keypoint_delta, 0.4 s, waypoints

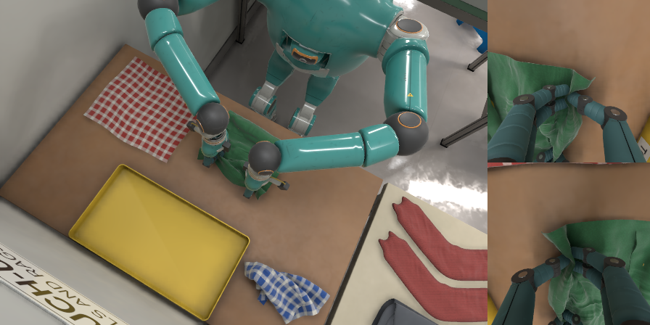R -26 856 306, 1 100 -1, 49 1 87, 0, tips 0 -7 141, 12 8 143, -12 8 143. L 87 857 222, 0 100 1, -49 1 -87, 0, tips 0 7 140, 12 -7 142, -12 -7 142. Base. Camera 1669, 6 95 32, 100 -7 0

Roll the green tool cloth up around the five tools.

R502504504500500501500500501t500504500i500497501m500497501 L502505504501500501501500501t500493499i500504500m500505500 B500500500
